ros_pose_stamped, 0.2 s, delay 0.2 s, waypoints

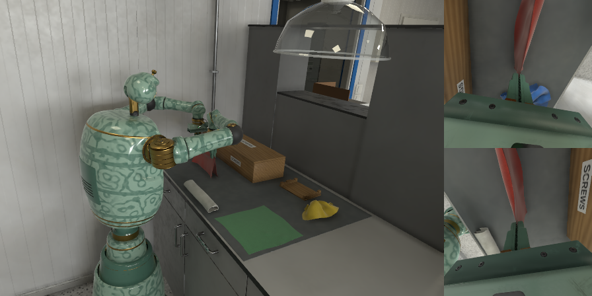R 494 -48 1027, -1 0 -100, 97 -24 -1, 2. L 549 162 1028, 0 -1 -100, -97 23 0, 2. Base. Camera -532 -1219 1644, 64 69 -34, 74 -67 5
right_pose: {position: {x: 0.4937, y: -0.0481, z: 1.0272}, orientation: {x: -0.789, y: -0.615, z: 0.006, w: 0.002}}
right_gripper: {position: 0.0020}
left_pose: {position: {x: 0.5489, y: 0.1625, z: 1.0277}, orientation: {x: 0.620, y: -0.785, z: 0.002, w: 0.004}}
left_gripper: {position: 0.0020}
base: {forward: 0.0000, left: 0.0000, turn_left: 0.000}

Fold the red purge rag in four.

right_pose: {position: {x: 0.5073, y: -0.0611, z: 1.0365}, orientation: {x: -0.786, y: -0.618, z: 0.007, w: 0.001}}
right_gripper: {position: 0.0006}
left_pose: {position: {x: 0.5588, y: 0.1500, z: 1.0367}, orientation: {x: 0.622, y: -0.783, z: 0.001, w: 0.000}}
left_gripper: {position: 0.0003}
base: {forward: 0.0000, left: 0.0001, turn_left: 0.000}
